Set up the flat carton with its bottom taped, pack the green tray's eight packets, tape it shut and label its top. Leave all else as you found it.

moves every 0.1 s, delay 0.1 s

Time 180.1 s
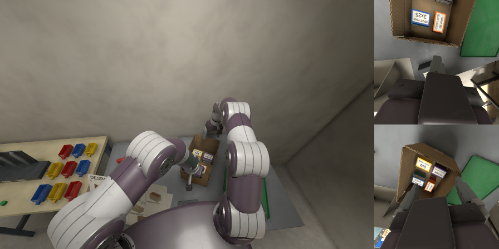C547 R540682387491599495591511539094e542584335 L513687326518597517592489462000e480570288

R499508500505458504500e503507503
R499508499505458504500
R499507499505462504500
R500504499503476503500
hold
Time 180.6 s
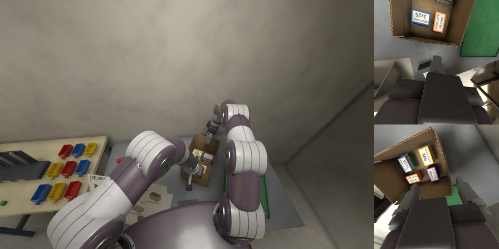C547 R540686388487599494545511589094e543587336 L513686326518597517592489462000e481570288

hold
hold
hold
R457503485
R420509472
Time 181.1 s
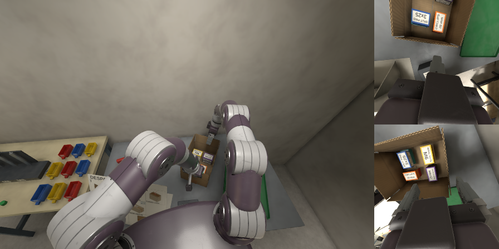C547 R539687388487599494538511592094e543588336 L513686326518597517592489462000e480570288

R431524476
R460535488
R470529502
R469510511
R484483510
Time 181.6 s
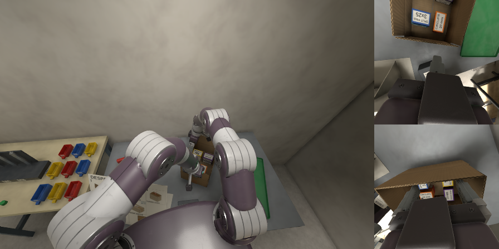C547 R508699383487599494538511592094e524595336 L513686326518597517592489462000e481570288

R512464508
R566471510
R607491512 L499502498
R581513508500499500500 L499521500
R530528503 L497540500
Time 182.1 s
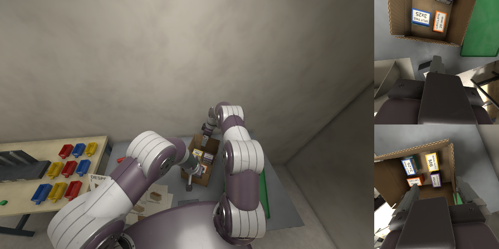C547 R537690388486599494538510592094e539589338 L513688326518597517592489462000e481571288

R502531500 L494546499
R496525497 L495541500
R496513492 L500521507
R497502486 L506502515
R496498482 L509496519
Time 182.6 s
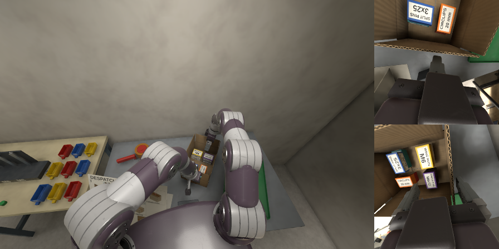C547 R539703386487599494537510592094e543598339 L513706329518597517592489462000e484587294

R493500480 L508498520
R492503480 L507501520
R492506479 L506505519
R492508479 L506508518
R492509480 L506511515
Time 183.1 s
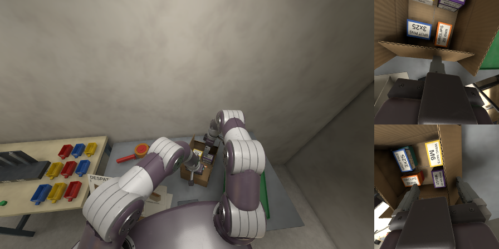C547 R535705378487599495537509592094e540594336 L516707339518597516592489462000e485591299

R492511480 L506513513
R492513479 L505514512
R493514481 L504513510
R493516482 L503512507
R494519485 L502509504
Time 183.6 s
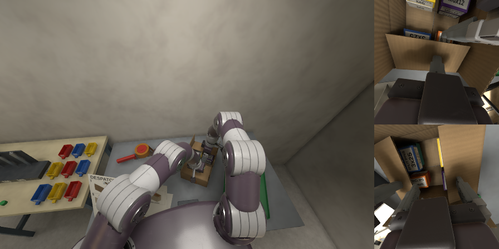C547 R532711369487599495537509592094e538595335 L519715345518597516592489462000e487600303

R496520488 L502506503
R498517493
R499514496
R499509498
hold
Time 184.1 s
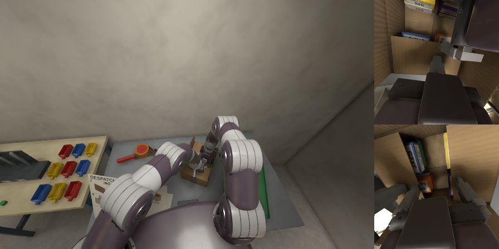C547 R531719366487599495537510592094e537601335 L519717346518597516592489462000e487603304

hold
hold
hold
L497480500
L493459501501500499500
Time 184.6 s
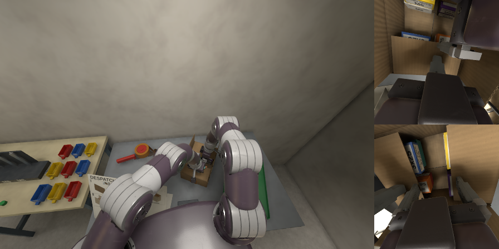C547 R531719366487599495537510592094e537601336 L519716345518597516592489462000e487603304

L481446506503499495500
L468443512505498491500
L460451517505498489500
L456465520505499490500
L445484526
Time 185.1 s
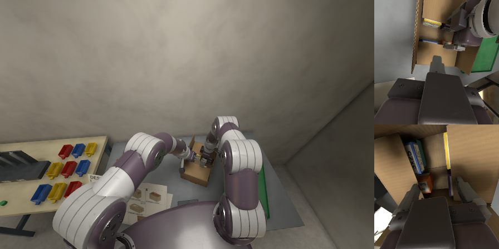C547 R531719366487599495537510592094e538601336 L503689354532591525590478463000e468583297

L440502529
L462523518500500500500
L492537504
L509531495
L516517492
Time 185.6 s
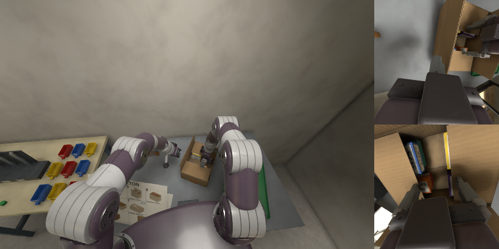C547 R531719366487599495537510592094e538601335 L489700361534591525590477463000e460594302

L521507490
L524503489
L522504489
L520506490
L519510491
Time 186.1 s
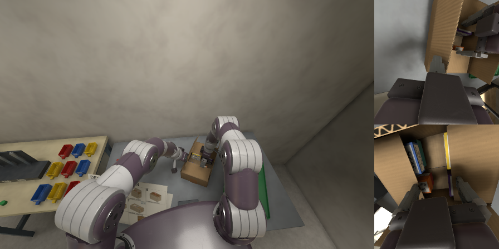C547 R531719366487599495537510592094e538601336 L499703357533591526590478463000e466595301

L518513491
L515515493
L513518494
L510519495
R500498498 L507518497
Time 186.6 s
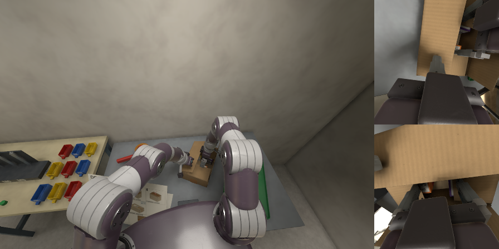C547 R531719366487599495537510592094e538601336 L507710354533591526590478463000e471601300

R501482498 L504515498
R504462497501500501500 L501511498
R509443495505500503500 L501507498
R513434491508501505500
R515444487509501506500
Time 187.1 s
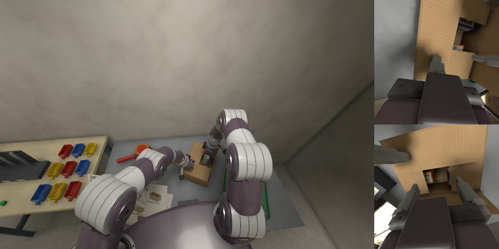C547 R534701364484599500537506593094e540588330 L508715353533591526590478463000e472607300

R520463483508500506500
R540484472
R555501463501500501500
R536523474
R508538491
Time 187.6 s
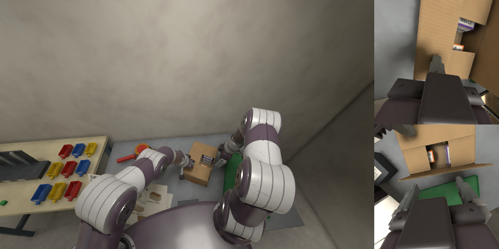C547 R552690351478597510538499593094e552573314 L508715354533591526590478463000e472607301

R491531502 L500503499
R484516506
R476507508
R470504510
R471507511
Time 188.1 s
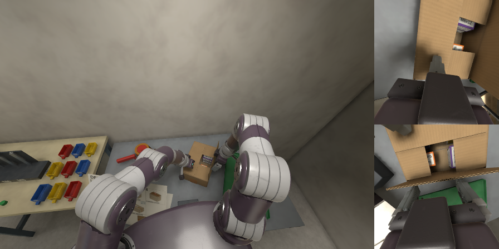C547 R544702353479597509538500593094e551583319 L508715354533591526590478463000e472607301

R474512510
R478518508
R482521506
R487523504
R491522502
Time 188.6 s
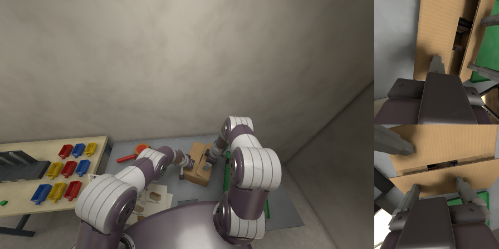C547 R533711358479597509537499593094e543590324 L508715354533591526590478463000e472607301

R496517500
R498512500
hold
hold
R502506500 L504503499
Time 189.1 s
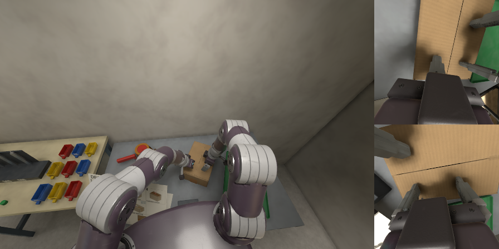C547 R532715359479597509537500593093e542596326 L508715354533591527590478463000e472607302

R506505500 L508503499
R512504501 L513503500
R516504502 L517503501
R515504502 L516503501
R511502501 L512501500
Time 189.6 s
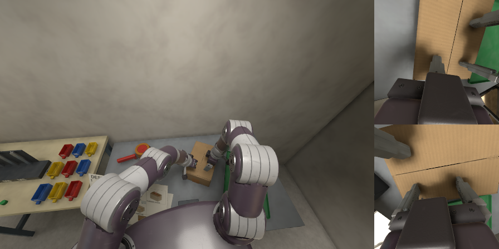C547 R537715359478597509537500593094e545596326 L513715354533591526590478463000e475607302

R508492499 L505491500500500499500
R508479498 L498478502
R511468495 L491467504
R514461493 L487461504
R513456493500500500500 L485456504
